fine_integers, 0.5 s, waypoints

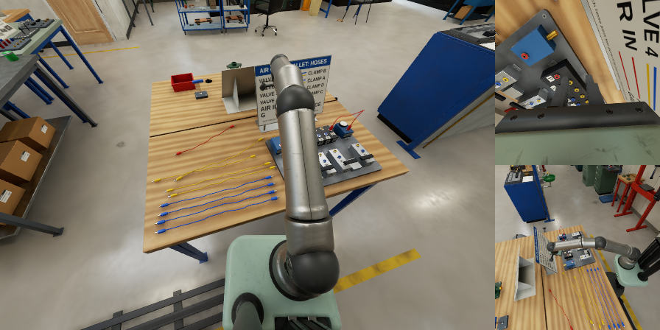R 720 -41 181, -4 -27 -96, 99 -13 0, 27. Base. Head 0 55. Camera 5 150 713, 58 0 -82, 0 -100 0
72013,-4065,18080,22143,19363,-3084,2706,0,0,0,12,9580

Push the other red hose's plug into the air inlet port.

72529,10911,13156,15103,21249,-4607,2706,-3,8,0,19,9578
